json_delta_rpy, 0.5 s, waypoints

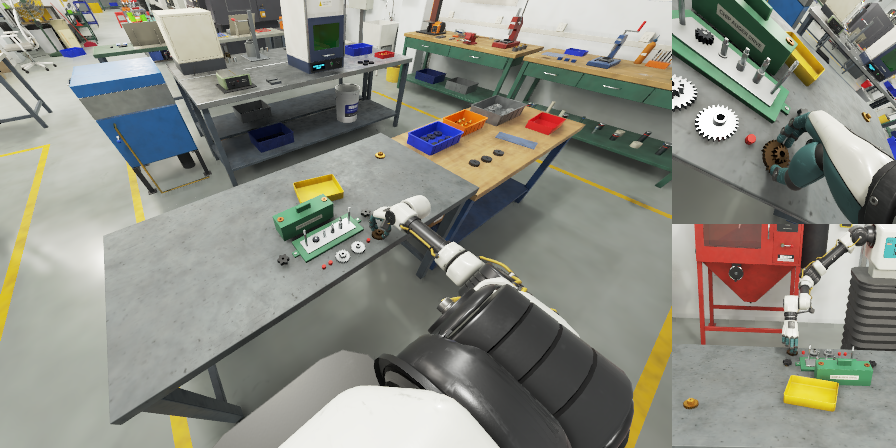R 437 -529 25, 0 0 -100, 100 0 0, 35, tips 15 22 124, 24 72 125, 7 72 125, -10 40 64, -21 40 58. Base. Head -36 47. Camera 55 -52 708, 55 -39 -74, -58 -81 0

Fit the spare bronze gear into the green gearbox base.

{"arm": {"position": {"x": 18.0, "y": -5.0, "z": 42.4}, "thumb": {"thumb_x": 0.0, "thumb_y": 0.1, "thumb_z": 0.0}, "index": {"index_x": -1.0, "index_y": 0.0, "index_z": 0.0}, "ring": {"ring_x": 0.0, "ring_y": 0.0, "ring_z": 2.0}, "little": {"little_x": 0.8, "little_y": -1.0, "little_z": 1.8}}, "base": {"forward": 0.1, "left": 0.0, "turn_left": 0.0}}
